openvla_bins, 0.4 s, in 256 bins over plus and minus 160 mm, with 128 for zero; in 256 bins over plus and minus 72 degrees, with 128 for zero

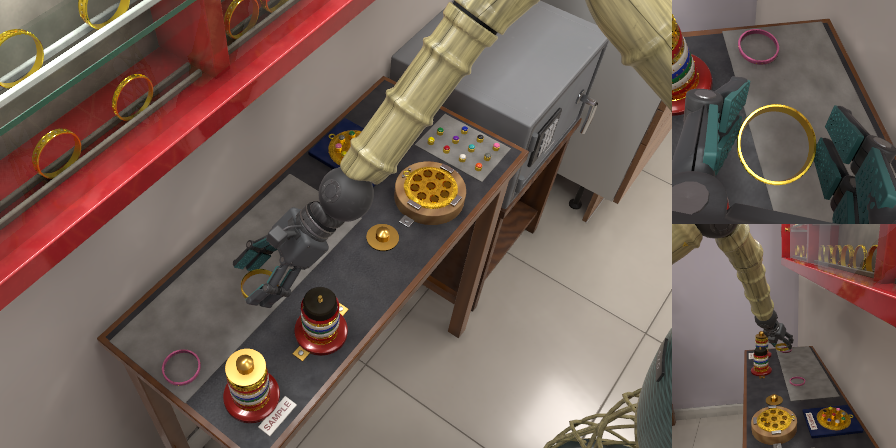R -136 96 1268, -66 62 42, -36 -75 55, 65. Base. Camera 1193, 0 -60 -80

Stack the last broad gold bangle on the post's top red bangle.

182 124 93 128 136 139 141 128 128 128
